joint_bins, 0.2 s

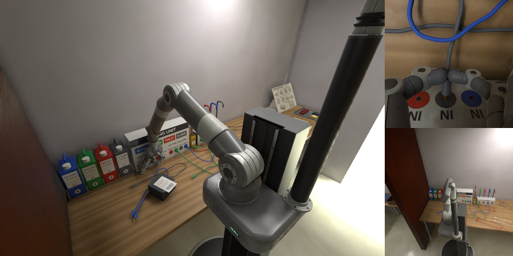R joints 86 60 1 82 -6 40 -100, 136 -637 40, 7 -5 -100, 100 2 7, 0, tips 0 -14 158, 30 106 172, 0 8 161, -30 95 176. Torso joints 862. Base. Camera 448 278 841, -50 -72 -48, -82 58 -1

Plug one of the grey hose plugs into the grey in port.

129 127 129 130 129 125 128 0 128 128 128 128 128 128 128 128 128 128 128 128 128 128 128 128
